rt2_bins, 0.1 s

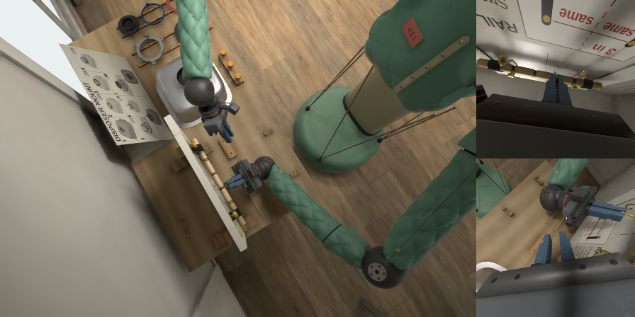R 681 -113 232, -10 60 -80, 58 69 44, 17. L 763 27 243, 70 0 71, 0 100 0, 3. Base. Camera 769 112 1261, -7 -14 -99, -86 51 -1

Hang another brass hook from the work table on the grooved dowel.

0 128 128 128 128 128 128 217 128 128 128 128 128 128 203 128 128 128
